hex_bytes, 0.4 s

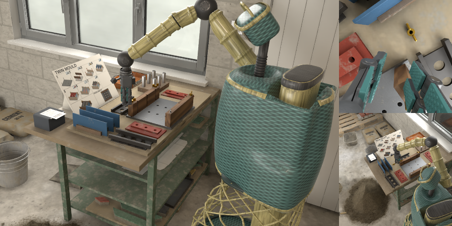R -199 772 1742, 1 100 0, -27 0 96, 40. Base. Camera 1654, 2 43 90, 100 -5 0

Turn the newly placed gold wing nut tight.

61799E809800800800A71800800800
